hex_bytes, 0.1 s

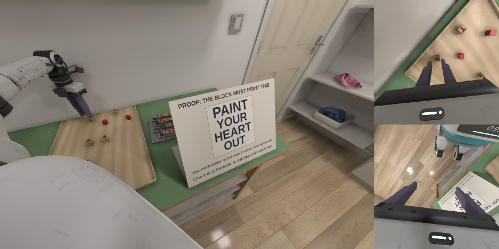R 273 87 62, 0 100 0, -83 0 56, 128. L -521 404 521, 0 100 0, 97 0 -22, 31. Base. Head 34 43. Camera 464, 0 68 74, 100 0 0

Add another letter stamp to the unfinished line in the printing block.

800800800800800800000800800800800800800C28800800800800800
